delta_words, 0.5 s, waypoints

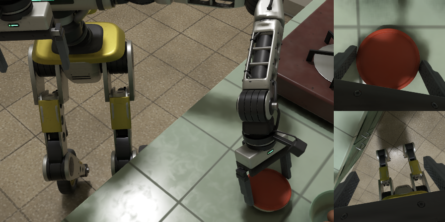R -259 474 534, 0 100 0, -100 0 -5, 110. L 221 731 412, 24 91 -34, -82 0 -57, 105. Camera 773, 0 76 66, 100 1 0

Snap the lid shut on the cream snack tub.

R right 1 down 1 near 2 tipaway 0 L up 3 away 1 tipaway 1 tipleft 1 close 17
